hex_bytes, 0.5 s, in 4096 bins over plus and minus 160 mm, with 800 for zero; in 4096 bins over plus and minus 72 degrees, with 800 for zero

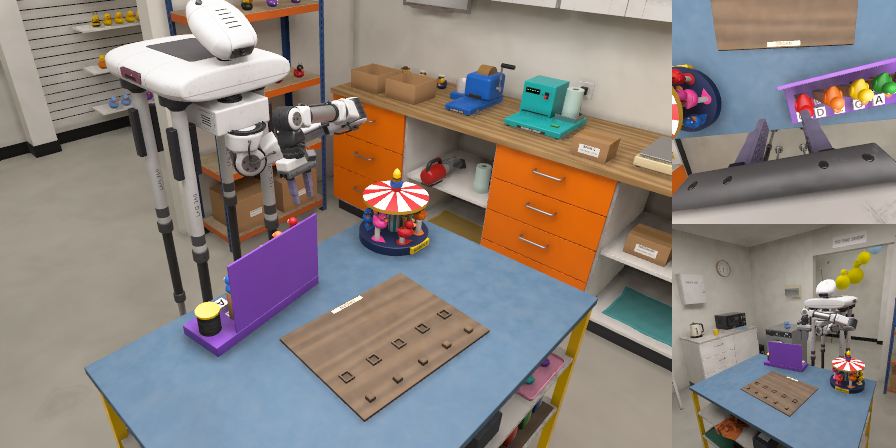R -97 706 1322, 16 98 -13, -63 0 -77, 46. Base. Camera 1846, 0 52 86, 100 0 0

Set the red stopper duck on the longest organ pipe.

8371F76318057FA7FB000800800800
